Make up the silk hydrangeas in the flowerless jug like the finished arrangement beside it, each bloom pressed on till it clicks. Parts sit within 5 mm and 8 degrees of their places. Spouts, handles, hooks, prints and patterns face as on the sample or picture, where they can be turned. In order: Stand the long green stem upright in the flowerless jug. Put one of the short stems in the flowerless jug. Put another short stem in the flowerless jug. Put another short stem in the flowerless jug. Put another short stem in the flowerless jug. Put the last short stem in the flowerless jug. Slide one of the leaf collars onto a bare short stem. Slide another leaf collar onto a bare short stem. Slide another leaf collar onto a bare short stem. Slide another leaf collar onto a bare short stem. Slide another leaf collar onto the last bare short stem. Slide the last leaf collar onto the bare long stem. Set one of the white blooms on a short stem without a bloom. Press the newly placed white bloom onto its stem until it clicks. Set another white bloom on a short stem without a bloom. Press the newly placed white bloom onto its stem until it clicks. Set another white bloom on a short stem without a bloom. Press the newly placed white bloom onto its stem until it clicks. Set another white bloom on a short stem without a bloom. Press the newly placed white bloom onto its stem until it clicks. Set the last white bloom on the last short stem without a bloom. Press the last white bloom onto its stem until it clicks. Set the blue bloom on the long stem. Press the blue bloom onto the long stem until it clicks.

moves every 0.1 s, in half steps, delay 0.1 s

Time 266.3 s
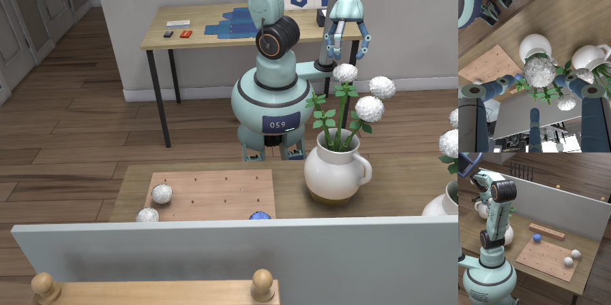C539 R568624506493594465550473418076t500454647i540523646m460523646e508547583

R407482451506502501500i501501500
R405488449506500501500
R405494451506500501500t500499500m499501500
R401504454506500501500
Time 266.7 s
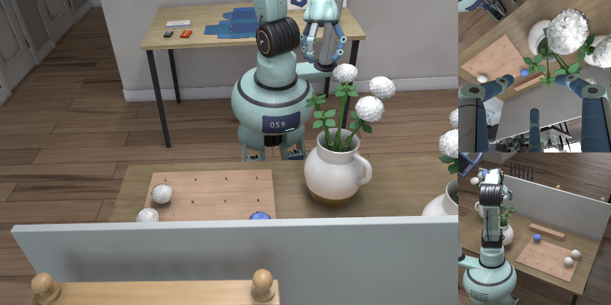C539 R548621495494595470549477416078t500453647i541524646m460523646e521546594

R400516460506500501500i501500500m499501500
R399530464506502501500
R403542471506502501500t500499500i501501500m499500500
R408554479506500501500
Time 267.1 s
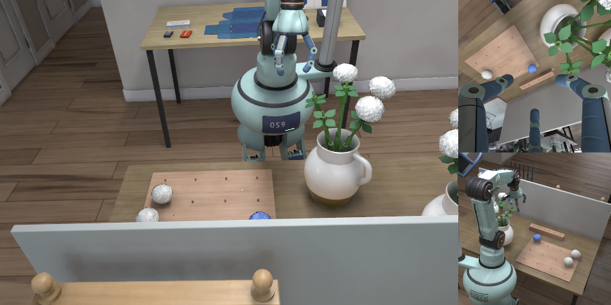C539 R527627488495597475549481415079t500452647i541524646m459524646e536544587

R409564484506500501500t500499500i501501500
R415568488506500501500m499501500
R417570491506500501500t500499500
R417574491506502501500i501500500
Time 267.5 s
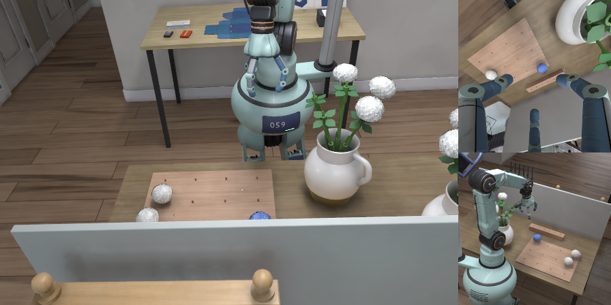C539 R509641485496598479549484414081t500451647i542524646m458524646e538543571

R417572491506502501500m499501500
R418572493506500501500
R418572493506500501500m499500500
R419572491506500501500
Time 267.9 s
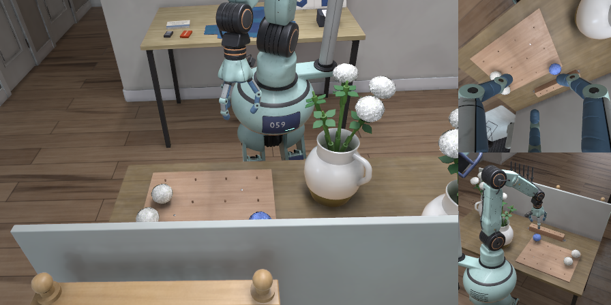C539 R491656483497599484549487414082t500451647i542524646m458525646e531545553

R417572491506500501500t500499500i501501500m499500500
R417574491508500501500
R421572491506500499500m499501500
R419572491506500499500t500499500i501501500
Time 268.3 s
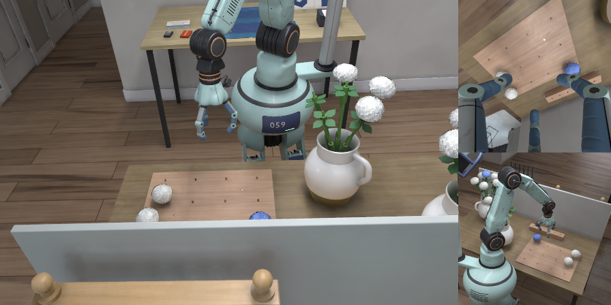C539 R473671481498599489549491413083t500450647i543525646m457525646e517551537

R417572491506502501500t500499500m499501500
R421570491506502501500
R421572491506500501500t500499500i501500500
R419572491506500501500
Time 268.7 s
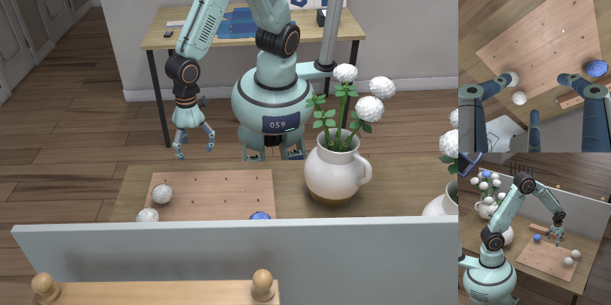C539 R455686479499600493548495413085t500449647i543525646m456525646e500562524

R419570491506500501500t500499500i501501500m499500500
R421570491506500501500
R422570491506500501500
R430568492504500500500i501500500
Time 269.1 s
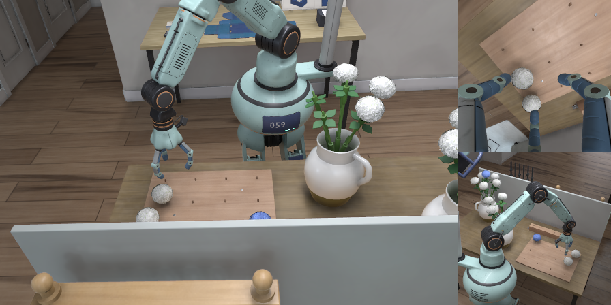C539 R438701477500600498549499413086t500449647i544526646m456525646e485577516

R442564493504500500500
R466550496502500500500
R490534499
R500516500
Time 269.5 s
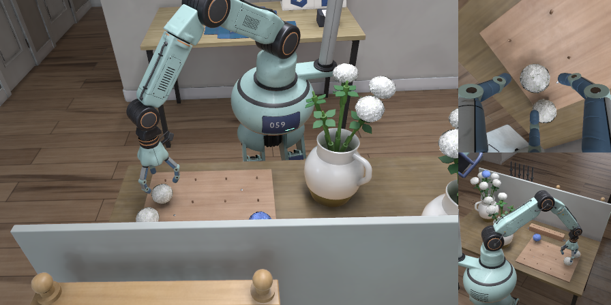C539 R430713476501600500549500413087t500449647i545526646m456525646e477588513

hold
hold
hold
R502508500
R502516498t500501500i499499500m501499500
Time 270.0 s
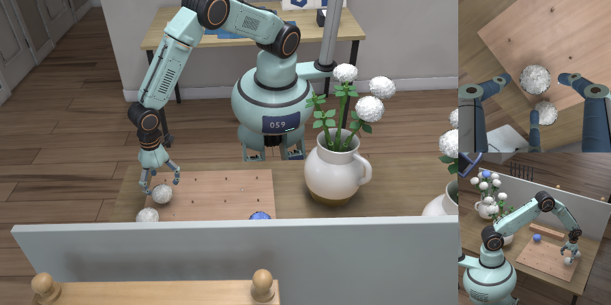C539 R430714476500600500549500413087t500449647i545526646m456525646e477588512

R500526498t500505500i494497500m506497500
R500534498t500504500i496498500m503498500
R500540500i496498500m504498500
R500538500i499500500m501500500
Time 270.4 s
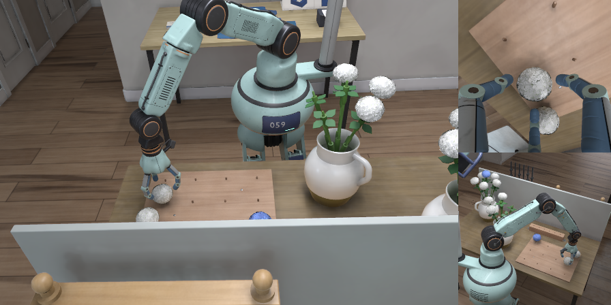C539 R430721475500600500549500413079t500452647i541524646m459523646e475593510

R502530500t500501500
R500520500
R500510500
hold
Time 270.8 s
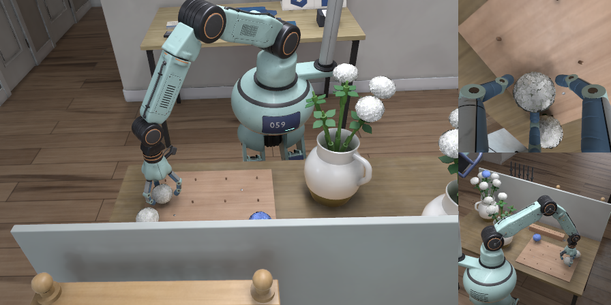C539 R430726475500600500549500413077t500453647i540524646m460523646e474596509

hold
Rt500505500i496497500m504497500
hold
Rt500505500i496497500m504497500
Rt500505500i496498500m504498500
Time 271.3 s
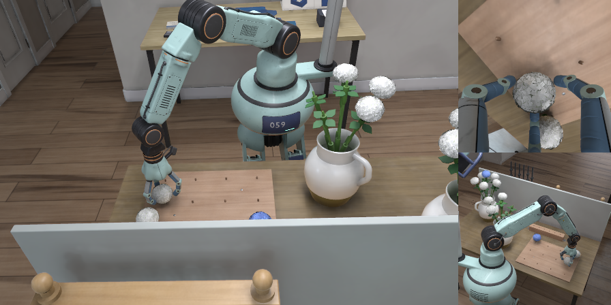C539 R430726475500600500549500413069t500458647i537521646m463521646e474596509

Rt500505500i496498500m504498500
Rt500501500i499500500m501500500
Rt500504499i495497499m505497499
Rt500507498i491494498m509494498
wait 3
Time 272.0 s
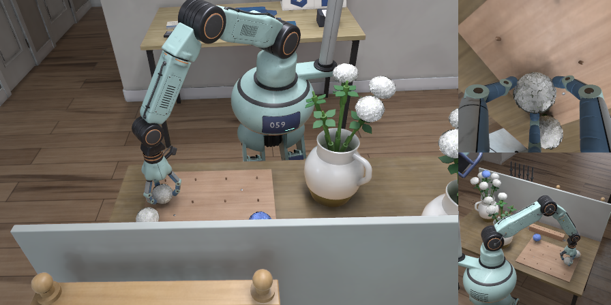C539 R430726475500600500549500413065t500460646i535521646m464520646e474596509

hold
R500496500
R500492500
R500482500
R500470500
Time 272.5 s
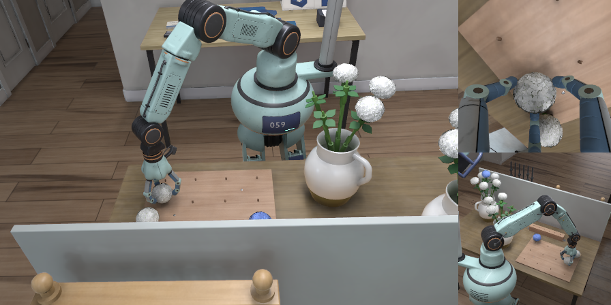C539 R430724475500600500549500413065t500460646i535521646m464520646e475595510

R500462500
R500462500
R500468500
R500478500
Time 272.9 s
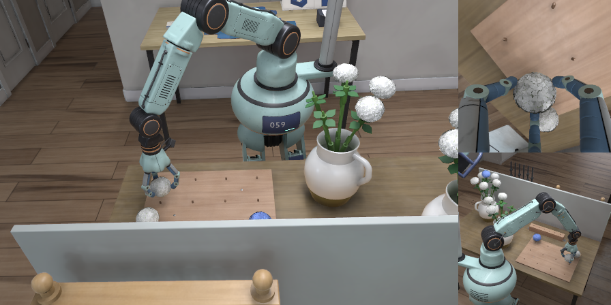C539 R430716475500600500549500413065t500460646i535521646m464520646e477590512

R500488500
hold
hold
hold
R510492497
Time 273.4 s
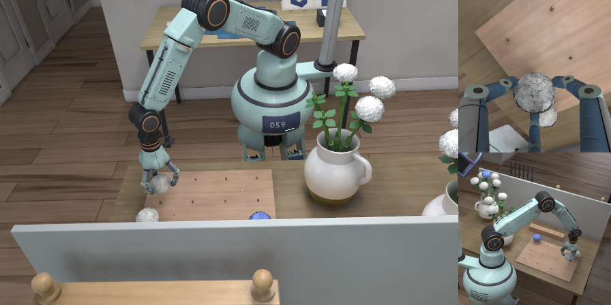C539 R430714475500600500549500413065t500460646i535521646m464520646e477589512

R523482495502500498500
R543468493502500496500
R564456489505500494500
R576444487505500494500
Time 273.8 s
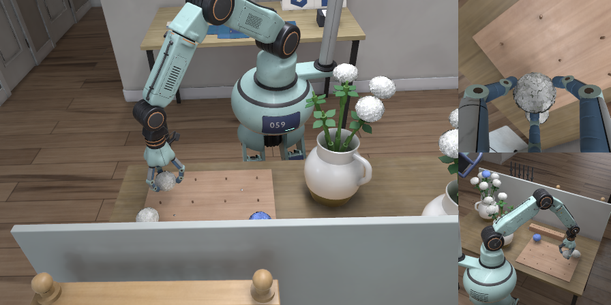C539 R439708474502600502548501413065t500460646i535521646m464520646e483583512

R582440485505500494500
R584438485505500493500
R586438486507500491500
R586438484507500493500
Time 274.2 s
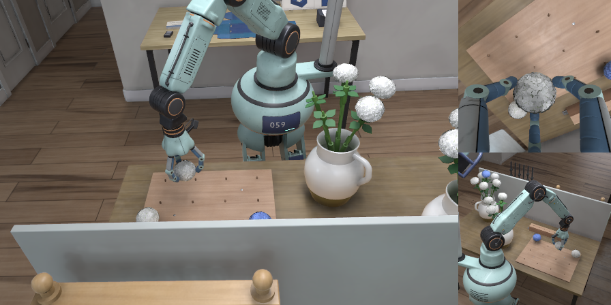C539 R458694471507600506548502413065t500460646i535521646m464520646e496572514

R588438484505500493500
R586438486505500491500
R586436484505500491500
R584438483505500493500
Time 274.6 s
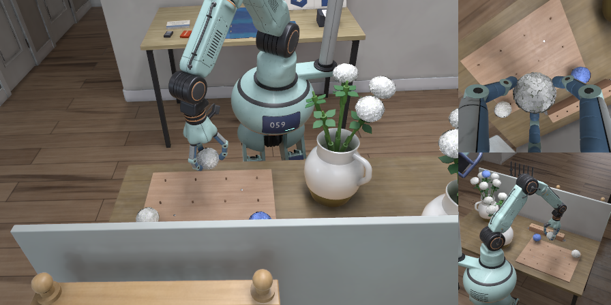C539 R477681468511599510549503413065t500460646i535521646m464520646e507564517

R586440484507500493500
R586438486507500493500
R586438484505500491500
R586438484505500491500
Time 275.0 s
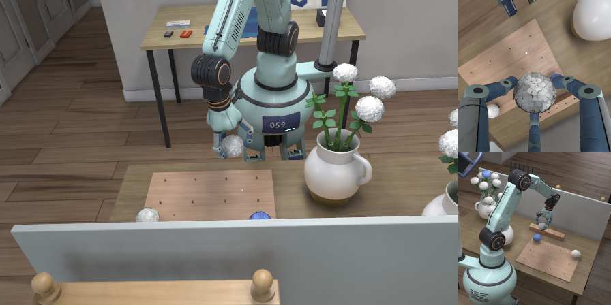C539 R496667465516598514549504413065t500460646i535521646m464520646e517558522

R584440485505500493500
R586438484505500493500
R584438483505500493500
R584438483505500493500
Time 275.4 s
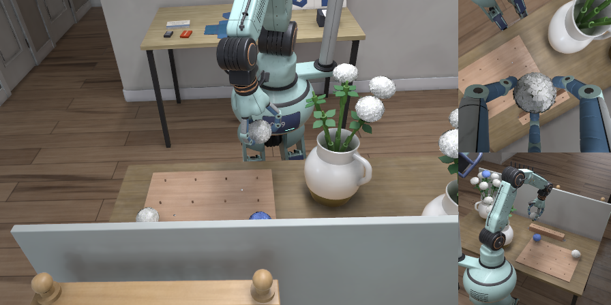C539 R515653462521596517549505413065t500460646i535521646m464520646e524555526

R586440486507500491500
R586438484505500491500
R584440483505500493500
R578446487505500493500
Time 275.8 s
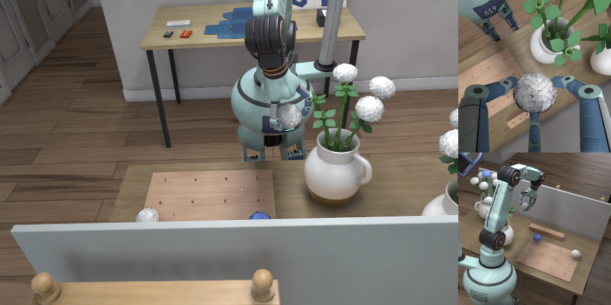C539 R534640459525594521550506413065t500460646i535521646m464520646e529554527

R570454488505500493500
R549474493
R528498499
R512506501
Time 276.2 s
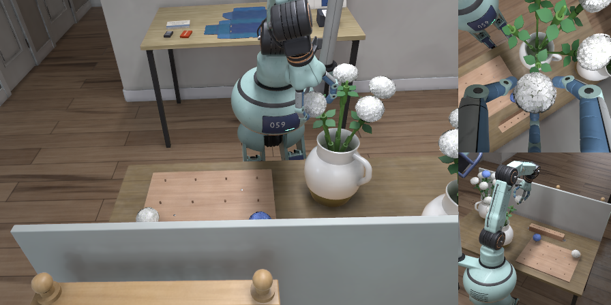C539 R545634458528593523550507414065t500460646i535521646m464520646e532554527

R502504500500502498500
hold
hold
R500500500
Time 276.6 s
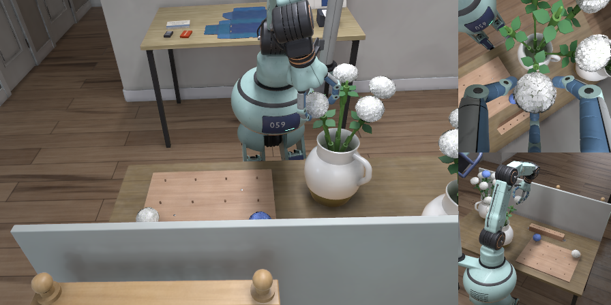C539 R545635458529593523549507413065t500460646i535521646m464520646e532554527

R502500502
R504500504
R506500505
R507498507
R507498509
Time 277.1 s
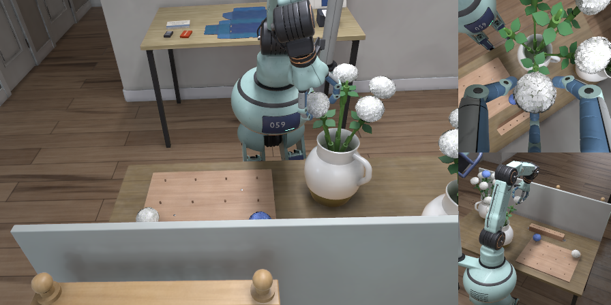C539 R546634459529593523549507413065t500460646i535521646m464520646e532553528

R505500509
R505500507
R507500507
R507500509
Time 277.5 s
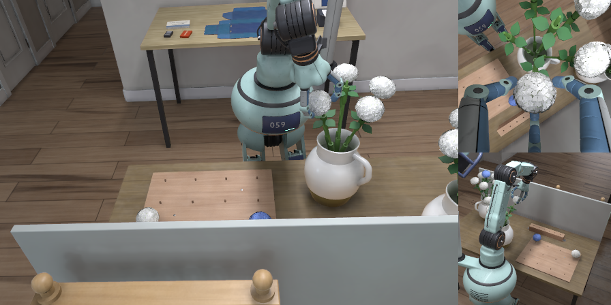C539 R548634461529593523549506413065t500460646i535521646m464520646e533552529

R507498509
R507498509500498500500
R507500507
R506504505
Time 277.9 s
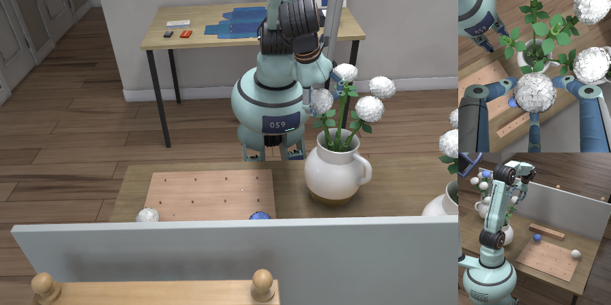C539 R549634462529593523550507414065t500460646i535521646m464520646e533552531

R504508504
R504510504
R504510502
R504508502
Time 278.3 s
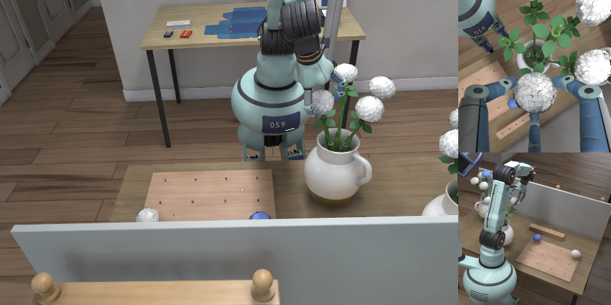C539 R550636463529593523550506414065t500460646i535521646m464520646e534552531

R502508502
R502508500
R502506500
hold
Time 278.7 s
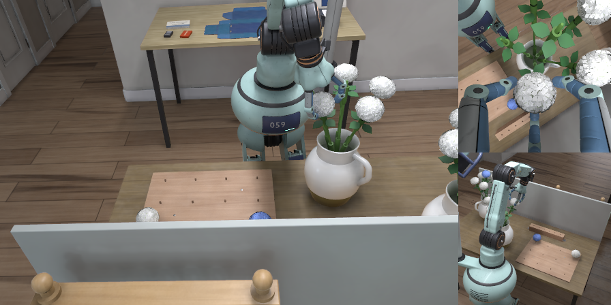C539 R551638464529593524550507414065t500460646i535521646m464520646e534552531

hold
Rt500504500i493497499m507497499
Rt500501500i498499500m502499500
Rt500499500i501500500m499501500
Rt500497500i503502500m497502500
Rt500495500i504503500m496502500
Rt500493500i506503500m495503500
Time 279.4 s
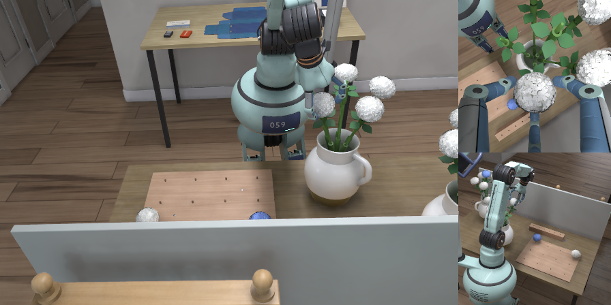C539 R551638464529593523550507414070t500457647i537522647m462522647e534552531

Rt500495500i504502500
Rm498501500
Rt500501500i499499500m501500500
R498494500i499499500
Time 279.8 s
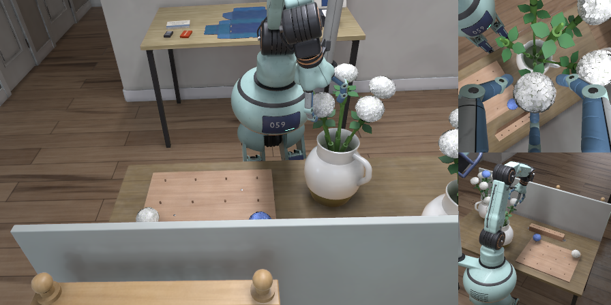C539 R551638464529593523550507414080t500452647i541524647m459524647e534552531

R496488498t500506500i495497500m505497500
Rt500512500i490494500m510494500
Rt500505499i493496499m506496499
Rt500518495i478487493m522487493
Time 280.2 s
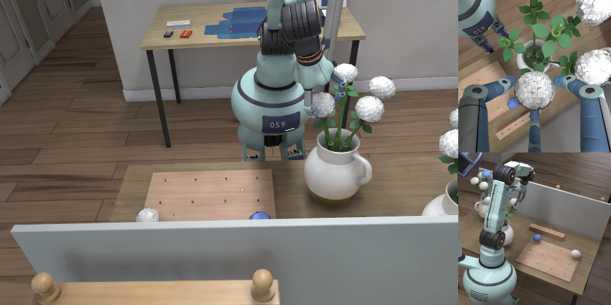C539 R550636463529593523550506414063t500461647i534520647m465520647e534552531

Rt500505499i494497499m506497499
Rt500520495i477487492m523487492
Rt500533487i462479480m538479480
Rt500538482i456475471m544474471
Ri458475472m543475472
R502506502t500533485i460476475m541476475
R504512502t500531486i462477477m539477477
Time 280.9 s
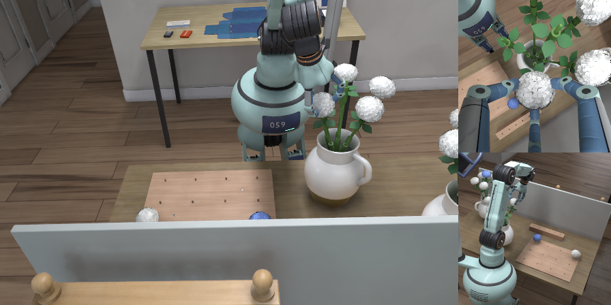C539 R550636463529593523550506414056t500465645i531519646m468519646e534552531

R506518505t500530488i463477479m538477479
R507524505m537478479
R509528507i463478479
R511532507
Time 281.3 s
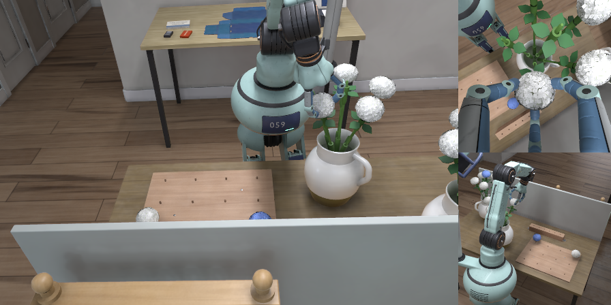C539 R550637464529593523550506413057t500465645i532519646m468519646e534551531

R511534507
R511532505t500532486i461477478m539477478
R508524503t500533485i460476476m540476476
R506514501t500534484i459475475m541475475
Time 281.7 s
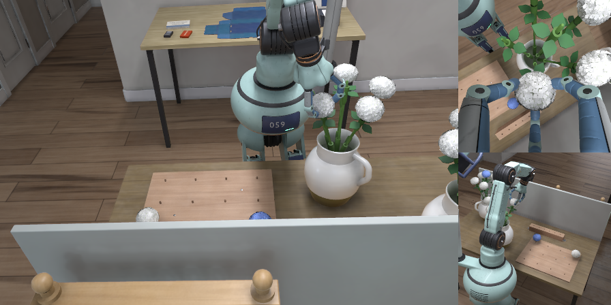C539 R550637464529593523550506414057t500465645i532519645m468519645e534552531

R504506500
R500500498t500526490i467480484m533480484
R500498498t500509498i488493497m512493497
Rt500499500i501501500m499501500
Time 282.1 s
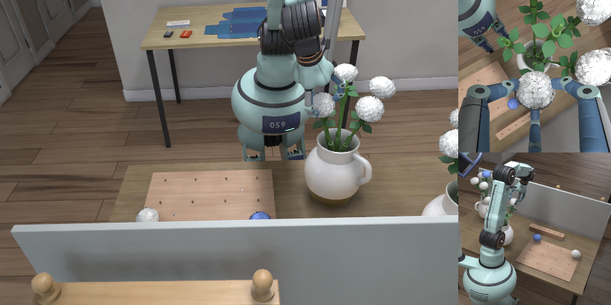C539 R550636463528593524550507414058t500464646i532519646m468520646e534552531

Rt500497500i502502500m498502500
Rt500495500i504502500m496502500
Rt500492500i506503500m493503500
Rt500493501i506503501
Ri504502501m496501501
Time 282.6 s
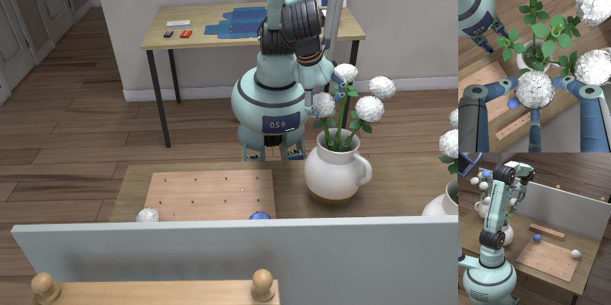C539 R550636463529593523550507414070t500457646i537522646m463522646e534552531

hold
hold
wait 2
R496488498
R491474493
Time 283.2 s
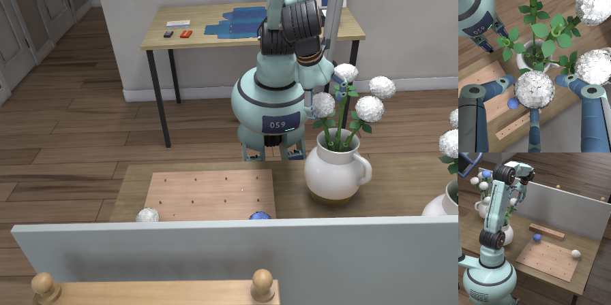C539 R550636463529593524550507414076t500454646i540523647m460523647e533552531

R481462488
R470456482t500499500
R445480472498500502500
R420514463495500506500i501500500m499501500
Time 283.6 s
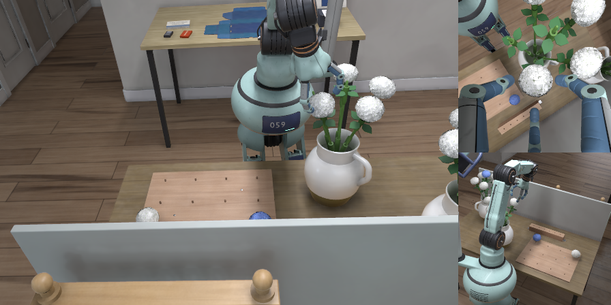C539 R545628460528593523550506413076t500454646i540523647m460523647e532553529

R406532459495500507500
R406538461495500507500t500499500
R405544465495500507500
R407546469495500507500t500499500i501501500m499501500
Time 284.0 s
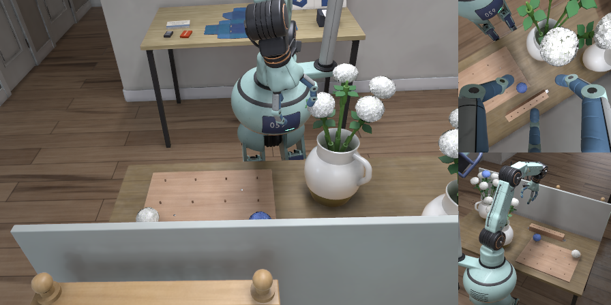C539 R525635451524595520549505413078t500453646i540523647m460523647e525558521

R406550475495500507500
R409552482495500507500t500499500i501501500
R409558490493500507500m499500500
R410562496493500507500t500499500i501501500
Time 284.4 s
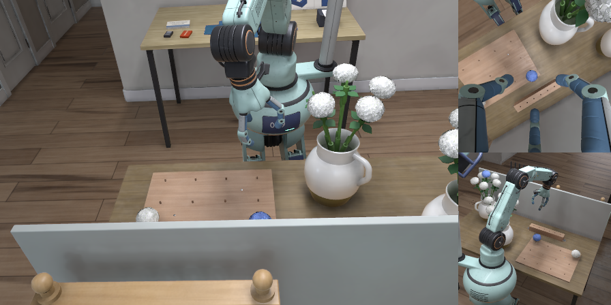C539 R505646446520597517549505413079t500452646i541524647m459524647e518563514

R411564502495500507500m499500500
R413564504495500507500t500499500i502501500m499501500
R415566504495500507500i501500500
R415566504495500507500t500499500i501500500m499501500
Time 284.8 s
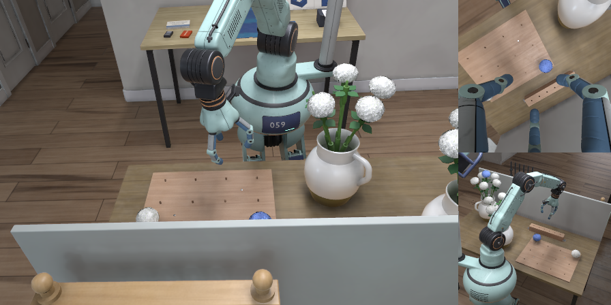C539 R485660446516598513549504413081t500451646i542525647m458524647e509569510

R415564504493500507500t500499500i501500500
R413566506493500507500t500499500m499501500
R415566506495500507500t500499500
R415566506495500507500t500499500i501501500m499501500
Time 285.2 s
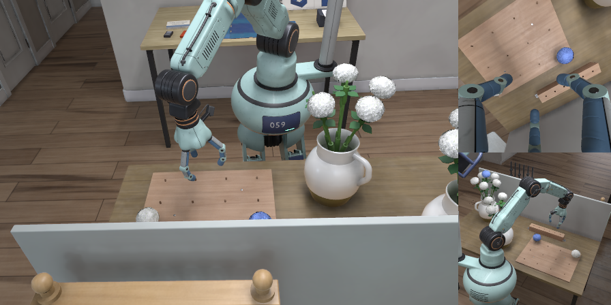C539 R466675447511599509549502413083t500450646i543525647m457525647e499576507

R415564504495500507500m499500500
R415564504495500507500t500499500i501501500m498500500
R415566506493500507500t500499500m499500500
R415566506493500507500t500499500i501501500m499501500
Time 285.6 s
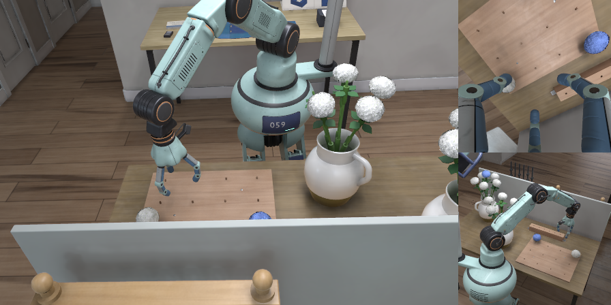C539 R447689447507600506549502413085t500450646i544525647m456525647e489587504

R415566504495502507500t500499500
R415566504495502507500
R423566505495500507500i501500500
R439562505495500506500t500499500m499500500
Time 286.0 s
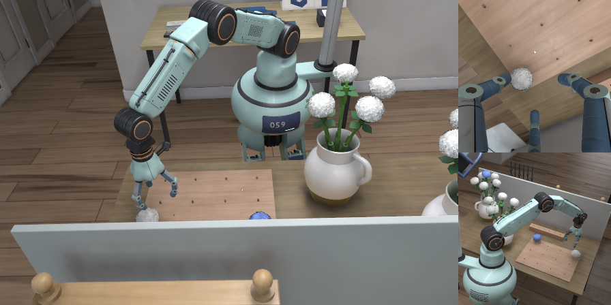C539 R429703448502600502548500413087t500449646i544526647m456526647e478601503

R466548500
R488534501498500504500
R498518500
hold
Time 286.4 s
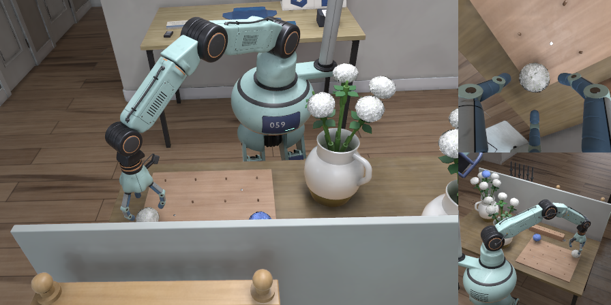C539 R422713449500600500549500413087t500448646i545526647m455526647e475608503

R500500500500500500500
hold
Rt500501500i499499500m501499500
R502506500i499500500m501500500
R502514500
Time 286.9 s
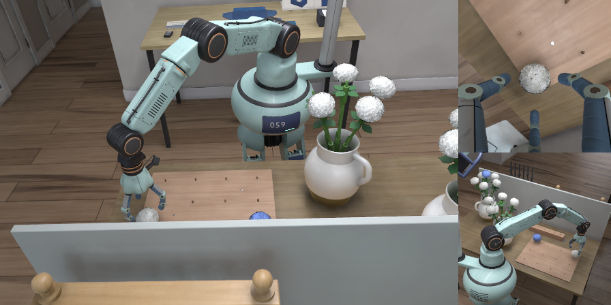C539 R422714449500600500549500413087t500448646i544525647m456525647e475608502

R502526502t500504500i495497500m505497500
R500536502t500504500i497498500m503498500
R500542500i496497500m504497500
R500538500t500502500i499499500m501499500
